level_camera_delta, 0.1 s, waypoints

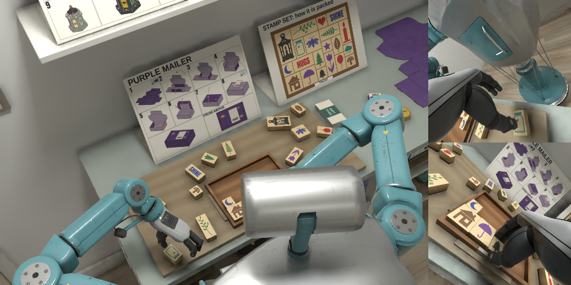R 91 1132 746, 0 100 0, -47 0 88, 27, tips 15 25 124, 21 66 126, 4 68 125. L -146 1081 569, 0 100 0, -96 0 29, 66, tips 16 -6 125, 21 -87 125, 4 -87 126. Base. Camera 1182, -4 76 65, 100 5 0

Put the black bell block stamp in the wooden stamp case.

R500498500500500500508t500494500i500506500m500506500 L500500501500499501499t500499500i500501500m500501500 B500500500
